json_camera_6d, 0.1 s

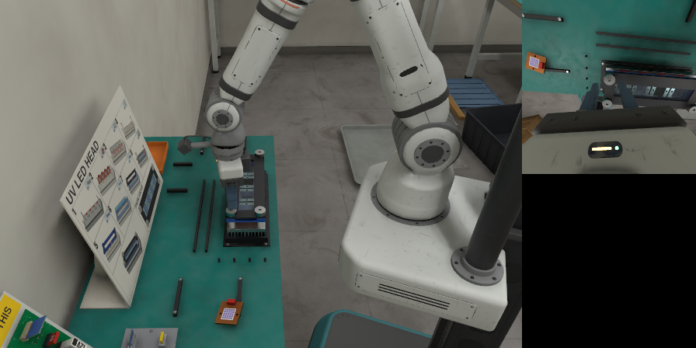R -67 52 1019, 1 79 61, -18 -60 78, 38. Base. Camera 1600, -1 -79 -61
{"arm": {"position": [-0.067, 0.052, 1.019], "rotation": [-0.983, 0.117, -0.138, -0.181, -0.601, 0.779], "gripper": 0.038}, "base": [0.000, 0.000, 0.000]}

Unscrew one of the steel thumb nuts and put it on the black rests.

{"arm": {"position": [-0.069, 0.060, 1.027], "rotation": [-0.983, 0.117, -0.138, -0.181, -0.601, 0.779], "gripper": 0.038}, "base": [0.000, 0.000, 0.000]}
